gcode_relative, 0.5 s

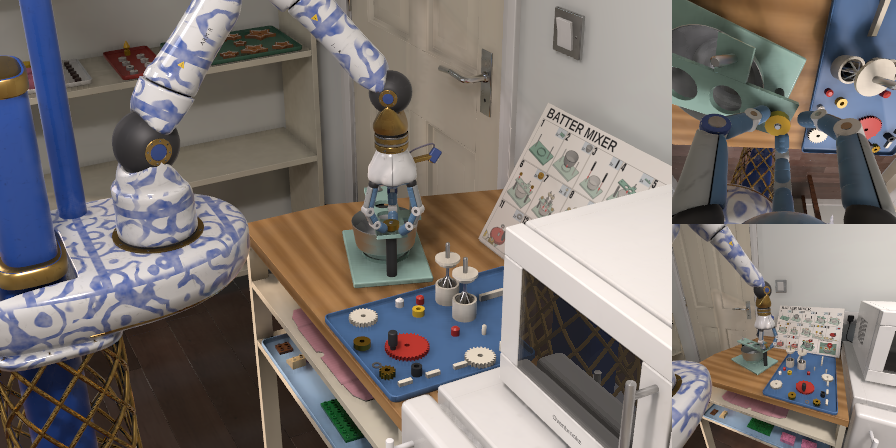R 463 -115 923, 0 -1 -100, -44 -90 1, 31, tips 0 -27 146, 17 17 145, -18 7 144. Base. Camera -265 -1564 1753, 35 82 -45, 91 -41 -4

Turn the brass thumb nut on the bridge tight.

G91 G1 X0.6 Y5.8 Z-0.1 A0.0 B0.0 C0.0 S15.0
M100 (thumb) 0.0 1.3 0.3
M100 (middle) -0.1 -3.9 -1.1
